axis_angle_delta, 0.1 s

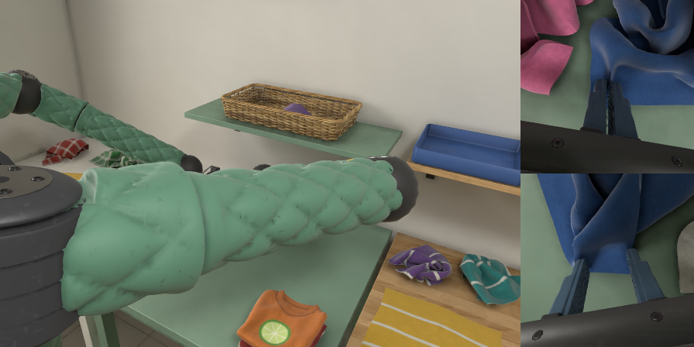R 853 -19 827, 9 28 -96, 95 -30 0, 42. L 858 130 818, 34 -17 -93, -43 -90 1, 4. Base. Camera -31 -546 1558, 77 43 -46, 50 -87 3

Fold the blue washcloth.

right position: 0.0 0.1 -0.6; rotation: -0.96 0.25 0.08 0.4
left position: 0.0 0.0 -0.3; rotation: 0.98 0.18 0.02 0.2; gripper: 0.6
base: 0.0 0.0 0.0
